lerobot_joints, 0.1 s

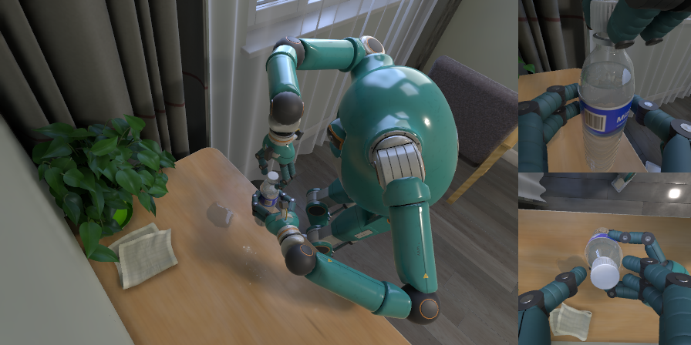R joints 132 2 -67 67 99 -97 -46, 354 233 226, -1 0 -100, -77 63 1, 40, tips 0 -29 146, 12 28 147, -12 28 146. L joints -4 53 24 127 -55 59 -158, 353 238 143, 34 -91 -24, -94 -35 0, 48, tips 0 34 145, 12 -31 146, -12 -32 146. Torso joints 395. Camera 421 781 892, -3 -64 -77, -99 -8 11
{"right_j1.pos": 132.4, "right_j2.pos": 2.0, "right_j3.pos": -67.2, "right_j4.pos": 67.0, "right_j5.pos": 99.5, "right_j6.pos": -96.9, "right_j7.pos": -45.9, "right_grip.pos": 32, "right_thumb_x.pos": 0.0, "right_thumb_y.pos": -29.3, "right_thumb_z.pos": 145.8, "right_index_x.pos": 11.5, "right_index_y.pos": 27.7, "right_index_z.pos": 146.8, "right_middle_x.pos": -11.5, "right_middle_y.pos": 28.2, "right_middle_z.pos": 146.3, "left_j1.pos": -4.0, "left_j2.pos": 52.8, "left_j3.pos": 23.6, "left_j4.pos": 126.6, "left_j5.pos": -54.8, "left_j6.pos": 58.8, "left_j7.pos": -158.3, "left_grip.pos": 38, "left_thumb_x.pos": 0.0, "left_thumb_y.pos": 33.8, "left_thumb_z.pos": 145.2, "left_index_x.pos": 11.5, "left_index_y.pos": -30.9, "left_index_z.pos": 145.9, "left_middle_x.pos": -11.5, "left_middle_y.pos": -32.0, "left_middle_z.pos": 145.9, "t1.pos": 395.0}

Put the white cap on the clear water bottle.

{"right_j1.pos": 131.7, "right_j2.pos": 1.7, "right_j3.pos": -66.2, "right_j4.pos": 67.1, "right_j5.pos": 98.1, "right_j6.pos": -97.6, "right_j7.pos": -72.5, "right_grip.pos": 32, "right_thumb_x.pos": 0.0, "right_thumb_y.pos": -29.2, "right_thumb_z.pos": 145.9, "right_index_x.pos": 11.5, "right_index_y.pos": 27.6, "right_index_z.pos": 146.9, "right_middle_x.pos": -11.5, "right_middle_y.pos": 28.8, "right_middle_z.pos": 146.2, "left_j1.pos": -4.1, "left_j2.pos": 52.8, "left_j3.pos": 23.5, "left_j4.pos": 126.5, "left_j5.pos": -55.0, "left_j6.pos": 58.9, "left_j7.pos": -158.5, "left_grip.pos": 27, "left_thumb_x.pos": 0.0, "left_thumb_y.pos": 10.0, "left_thumb_z.pos": 138.9, "left_index_x.pos": 11.5, "left_index_y.pos": -13.4, "left_index_z.pos": 141.2, "left_middle_x.pos": -11.5, "left_middle_y.pos": -13.5, "left_middle_z.pos": 141.2, "t1.pos": 395.2}
